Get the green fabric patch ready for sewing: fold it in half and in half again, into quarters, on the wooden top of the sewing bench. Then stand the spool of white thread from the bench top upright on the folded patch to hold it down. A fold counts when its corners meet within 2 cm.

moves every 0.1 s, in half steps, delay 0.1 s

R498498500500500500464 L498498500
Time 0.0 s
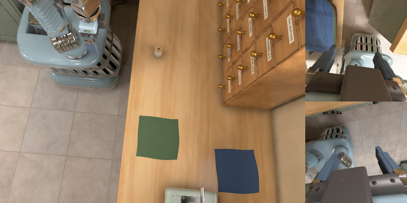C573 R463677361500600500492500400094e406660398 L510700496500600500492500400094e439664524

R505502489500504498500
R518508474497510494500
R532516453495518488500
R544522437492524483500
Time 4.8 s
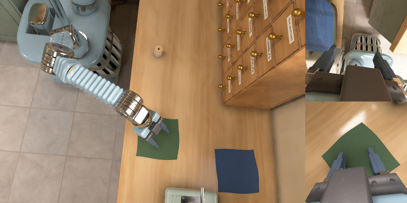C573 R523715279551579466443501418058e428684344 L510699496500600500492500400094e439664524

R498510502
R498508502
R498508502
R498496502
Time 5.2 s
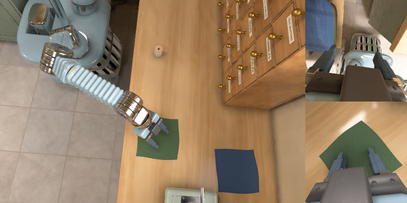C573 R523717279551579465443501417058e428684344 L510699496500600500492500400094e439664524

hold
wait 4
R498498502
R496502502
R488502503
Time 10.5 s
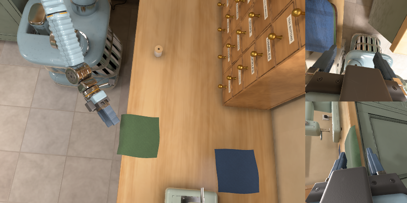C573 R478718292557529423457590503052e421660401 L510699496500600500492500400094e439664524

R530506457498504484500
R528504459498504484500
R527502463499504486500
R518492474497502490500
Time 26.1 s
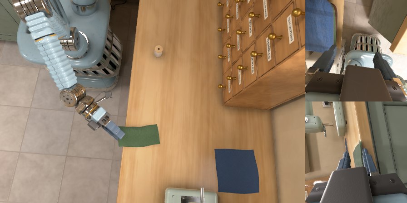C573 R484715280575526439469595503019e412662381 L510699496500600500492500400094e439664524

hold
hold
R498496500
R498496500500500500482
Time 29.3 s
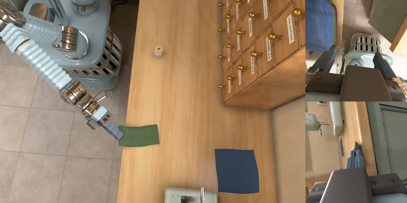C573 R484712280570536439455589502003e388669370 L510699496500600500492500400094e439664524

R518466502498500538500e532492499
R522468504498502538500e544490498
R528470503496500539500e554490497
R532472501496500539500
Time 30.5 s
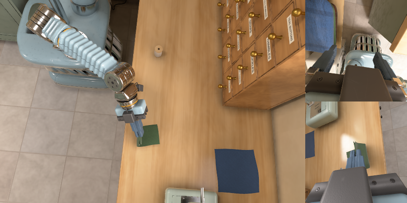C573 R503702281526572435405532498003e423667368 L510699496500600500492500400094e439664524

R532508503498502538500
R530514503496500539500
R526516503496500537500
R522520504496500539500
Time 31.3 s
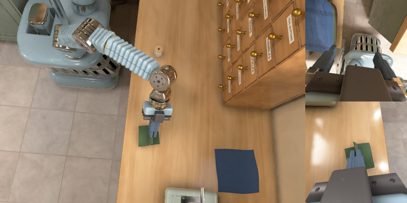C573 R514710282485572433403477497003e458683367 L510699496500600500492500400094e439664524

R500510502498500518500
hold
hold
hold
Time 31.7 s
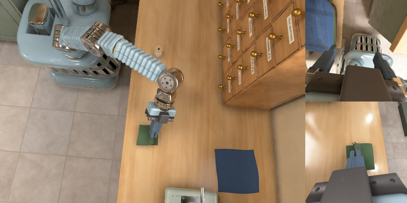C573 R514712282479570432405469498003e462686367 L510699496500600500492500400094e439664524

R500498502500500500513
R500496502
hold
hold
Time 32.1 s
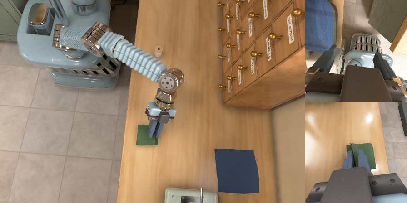C573 R514712282479570432405469498016e462686367 L510699496500600500492500400094e439664524

R498496502500500500510
R500492504500500498500
R505488508502498496500
R509482513503496494500
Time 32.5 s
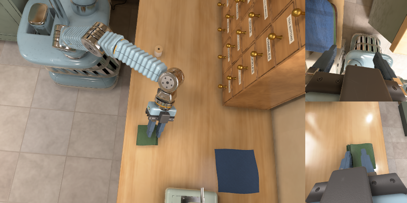C573 R515712282479570432405470498026e462686367 L510699496500600500492500400094e439664524

R512478519505494493540
R508474539505486491500
R502472562507474491500
R496466585509466491500
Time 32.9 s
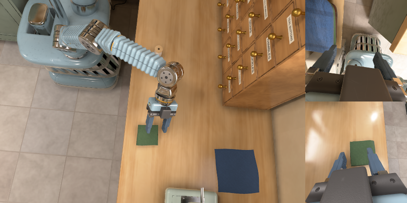C573 R517708287487573433404474490061e460684368 L510700496499600500492500400094e439664524

R497464593511462491500
R498466599511462489500
R496468605511462489500
R495476613511466491500
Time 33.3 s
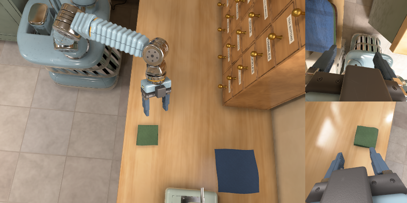C573 R517701308512578439409483461066e436668373 L510699496499600500492500400094e439664524

R495484617511470493500
R497492619509474493500
R496494621508476495500
R496496623508476495500
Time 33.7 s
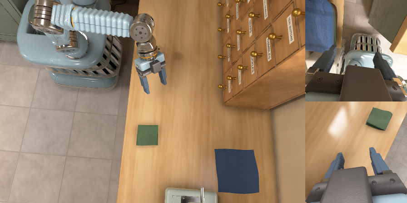C573 R516700328525580446417490446066e425666373 L510699496499600500492500400094e439664524

R496498623510476495500
R496498621509478493500
R496498621508480495500
R497500615506482495500
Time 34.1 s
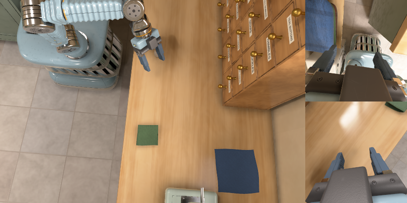C573 R516700352537581455426496433066e416665373 L510699496499600500492500400094e439664524

R496500609506484497500
R497500591506488497500
R497500573504492498500
R498500542502494500500
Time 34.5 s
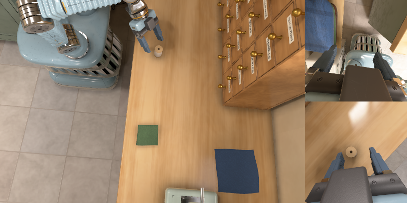C573 R515700372543582461433500426066e414664374 L510699496499600500492500400094e439664524

R498498518
hold
hold
hold
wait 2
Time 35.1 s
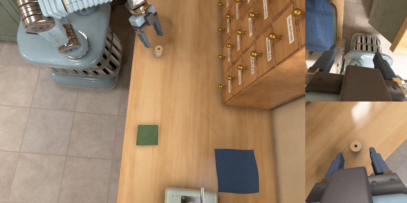C573 R515700375543582462434500424066e414664374 L510699496500600500492500400094e439664524

R500498498
hold
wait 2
R505512493500500498500
R515528489
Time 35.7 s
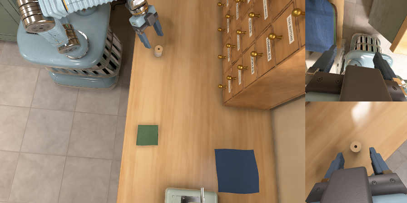C573 R516700375543582462434500424066e414664374 L510699496500600500492500400094e439664524

R522544480
R524546480
R522542480
R517534484
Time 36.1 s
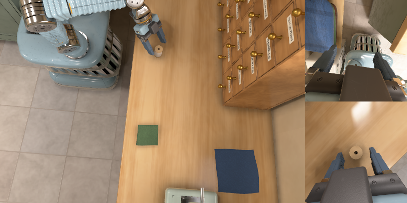C573 R520709371544582462434500425066e416664374 L510699496500600500492500400094e439664524

R509518491
hold
hold
R498496500500500500495
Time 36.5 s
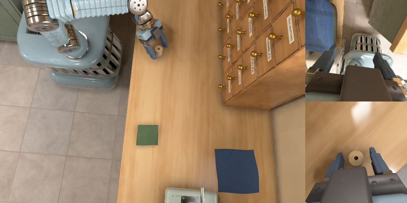C573 R522713370544582462434500424066e418664375 L510699496500600500492500400094e439664524

hold
R498498500500500500495
hold
R498498500500500500495
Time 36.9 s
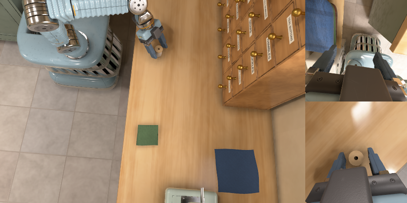C573 R522713370543582462434500424057e418664375 L510699496500600500492500400094e439664524

hold
R498496500500500500495
hold
R498496500500500500495
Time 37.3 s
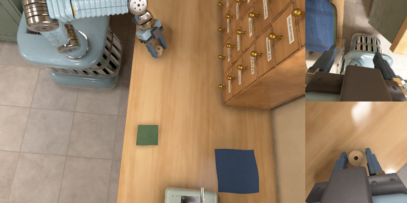C573 R522713370543582462434500424047e418664375 L510699496500600500492500400094e439664524

hold
R498498500500500498495
hold
R500496500500500500495
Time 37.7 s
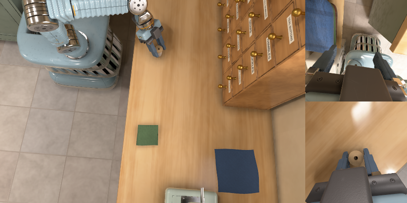C573 R522713370544582462434500425037e418664375 L510699496500600500492500400094e439664524

hold
R498496500500500500495
hold
hold
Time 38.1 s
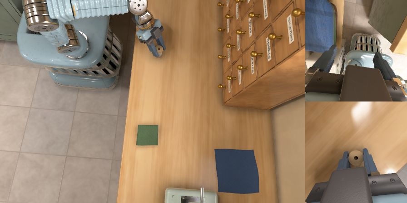C573 R522713370544582462434500424034e418664375 L510699496500600500492500400094e439664524

hold
R499482486500504500500
R495466468500506500500
R492456442500510500500
R489456425500514500500
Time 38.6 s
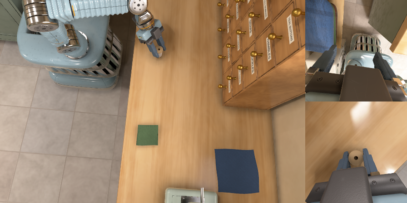C573 R522710367543582462433500426034e418664374 L510699496499600500492500400094e439664524

R489466407500518500500
R486474397500518500500
R486482393498518500500
R485482391498520500500
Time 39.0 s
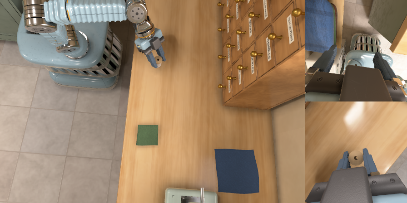C573 R520704350538582458426501433034e418665373 L510699496500600500492500400094e439664524

R488484393498520500500
R485486391500520498500
R485490391500520498500
R485494391500520500500
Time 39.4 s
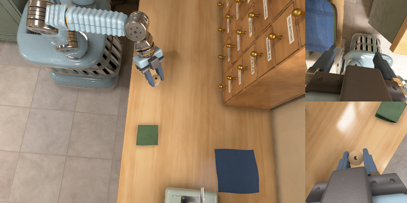C573 R517701329532582453418500443034e421665372 L510699496500600500492500400094e439664524

R488496393498520500500
R485498391498520500500
R483498391498520498500
R486500393498520500500e559522488
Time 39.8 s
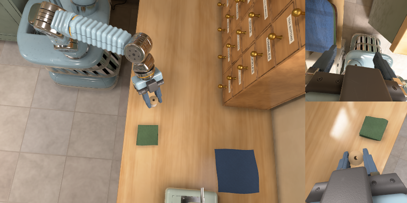C573 R515701307526582449411500455034e428667370 L510699496500600500492500400094e439664524

R487508405498518500500e559526486
R490514417498516500500e550528479
R490522435500512498500e532524473
R494522456500508498500e516518476
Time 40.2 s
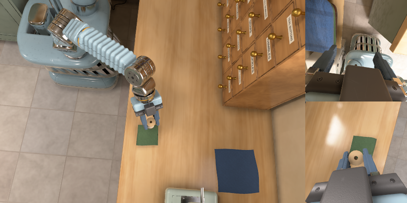C573 R512703288519582446406500467034e439672367 L510700496500600500492500400094e439664524

R496514478
hold
hold
hold
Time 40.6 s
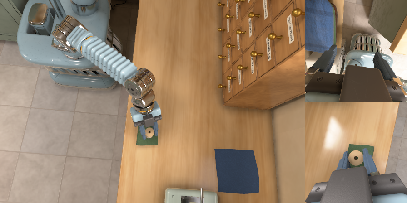C573 R511707281517582445405500470034e441675364 L510699496500600500492500400094e439664524

R498496502
hold
R498496504
hold
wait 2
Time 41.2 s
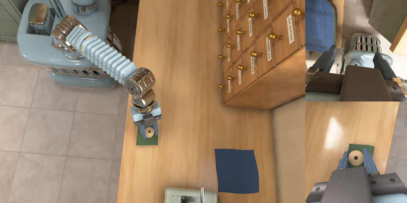C573 R511707282517582445405500470034e441674364 L510699496500600500492500400094e439664524

R498502502
R498510502
R498514500
R498514500
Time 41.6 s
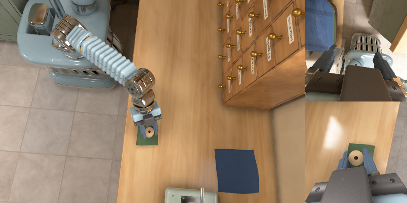C573 R511708282517582445405500470034e440674364 L510699496500600500492500400094e439664524

R498512500
R498510502
R498506502
hold
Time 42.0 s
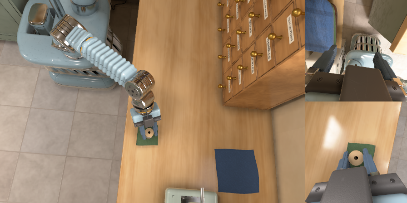C573 R511711282517582445405500470034e440674364 L510699496500600500492500400094e439664524

hold
hold
R498496500500500500516
hold
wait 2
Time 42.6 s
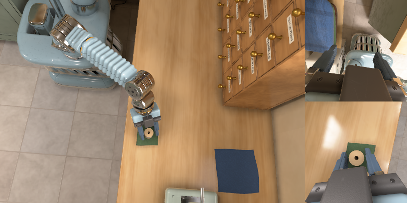C573 R511712282517582445405500470050e439674364 L510699496500600500492500400094e439664524

R497486508
R494470517
R491452527
R487444535
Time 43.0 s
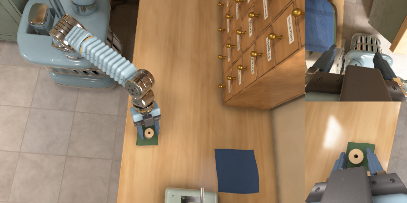C573 R511710283517582445405500470050e439673365 L510699496499600500492500400094e439664524

R486444546500500500530
R481446556
R477448569
R473450579
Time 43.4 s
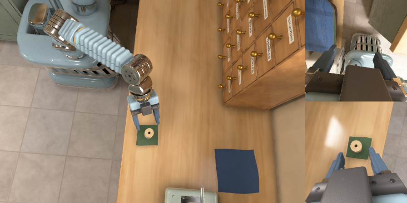C573 R508700291517582445405500470070e434670367 L510699496499600500492500400094e439664524

R473454577
R476462567
R484472546
hold
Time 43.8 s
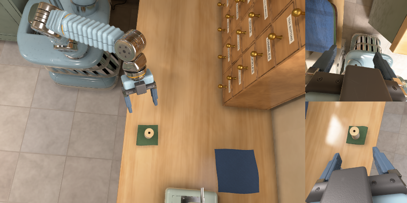C573 R504691305518582445405500470080e424667370 L510699496499600500492500400094e439664524

R497494506
hold
hold
hold
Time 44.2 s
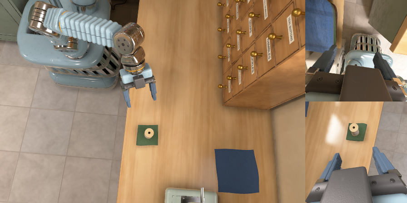C573 R503689308517582445405500470080e423666371 L510699496499600500492500400094e439664524

hold
hold
hold
hold
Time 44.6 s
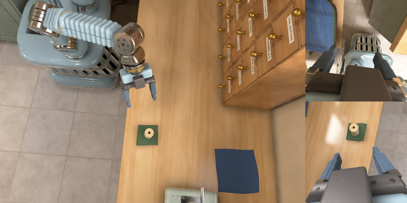C573 R503689308517582445405500470080e423667371 L510699496500600500492500400094e439664524

hold
hold
hold
hold
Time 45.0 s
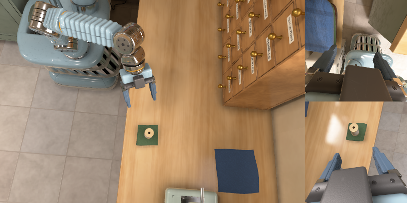C573 R503689308517582445405500470080e423667371 L510699496500600500492500400094e439664524

done
